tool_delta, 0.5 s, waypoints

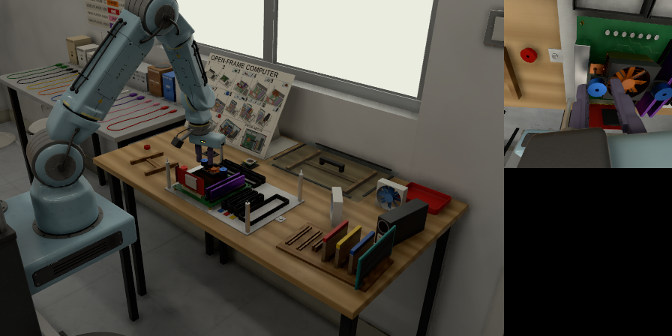R -153 660 1327, 0 100 0, 90 0 -44, 27. Base. Camera 742, 0 46 89, 100 0 0

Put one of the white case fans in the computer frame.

R497551467500500496500 B500500500
